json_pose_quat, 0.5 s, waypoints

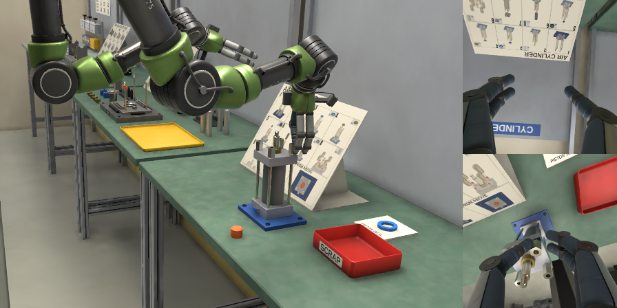R 619 -32 200, 0 0 -100, -27 -96 0, 20, tips 0 -19 145, 12 18 147, -12 18 147. L 615 279 374, 92 0 -40, 0 100 1, 80, tips 0 49 146, 12 -48 147, -12 -48 147. Base. Camera -93 -1102 569, 42 85 -30, 90 -43 4
{"right": {"position": [0.619, -0.032, 0.200], "rotation": [0.001, -0.991, 0.134, -0.001], "gripper": 0.020, "thumb": [0.000, -0.019, 0.145], "index": [0.012, 0.018, 0.147], "middle": [-0.012, 0.018, 0.147]}, "left": {"position": [0.615, 0.279, 0.374], "rotation": [0.549, 0.003, 0.836, 0.002], "gripper": 0.080, "thumb": [0.000, 0.049, 0.146], "index": [0.012, -0.048, 0.147], "middle": [-0.012, -0.048, 0.147]}, "base": [0.000, 0.000, 0.000]}

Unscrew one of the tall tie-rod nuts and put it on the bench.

{"right": {"position": [0.609, -0.020, 0.198], "rotation": [0.001, -0.991, 0.132, 0.000], "gripper": 0.018, "thumb": [0.000, -0.018, 0.145], "index": [0.012, 0.017, 0.147], "middle": [-0.012, 0.017, 0.146]}, "left": {"position": [0.616, 0.278, 0.374], "rotation": [0.548, 0.003, 0.836, 0.003]}, "base": [0.000, 0.000, -0.001]}
